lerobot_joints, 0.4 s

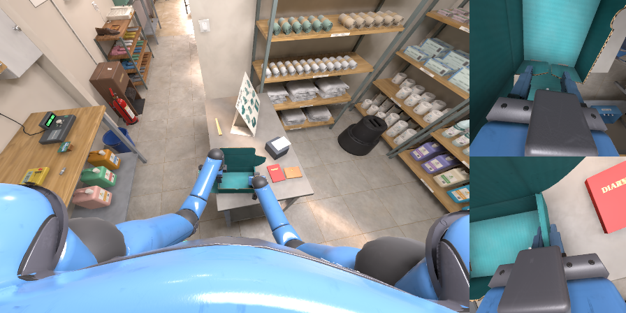R joints -20 0 79 -12 -48 21, 520 -94 35, 54 3 -84, 6 -100 0, 13. L joints -13 12 79 0 -91 -75, 499 116 81, 1 0 -100, -100 -3 -1, 59. Torso joints 817. Base. Camera 97 4 929, 54 3 -84, 6 -100 0
{"right_j1.pos": -19.6, "right_j2.pos": -0.1, "right_j3.pos": 79.4, "right_j4.pos": -11.6, "right_j5.pos": -48.4, "right_j6.pos": 21.2, "right_grip.pos": 13, "left_j1.pos": -13.3, "left_j2.pos": 12.0, "left_j3.pos": 79.3, "left_j4.pos": 0.0, "left_j5.pos": -90.8, "left_j6.pos": -75.0, "left_grip.pos": 63, "t1.pos": 816.5, "forward.pos": 0.0, "left.pos": 0.0, "turn_left.pos": 0.0}

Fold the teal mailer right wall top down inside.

{"right_j1.pos": -19.2, "right_j2.pos": 0.6, "right_j3.pos": 77.2, "right_j4.pos": -11.4, "right_j5.pos": -47.4, "right_j6.pos": 20.9, "right_grip.pos": 11, "left_j1.pos": -13.1, "left_j2.pos": 12.3, "left_j3.pos": 77.2, "left_j4.pos": 0.2, "left_j5.pos": -89.5, "left_j6.pos": -74.9, "left_grip.pos": 63, "t1.pos": 815.9, "forward.pos": -0.1, "left.pos": -0.2, "turn_left.pos": 0.0}
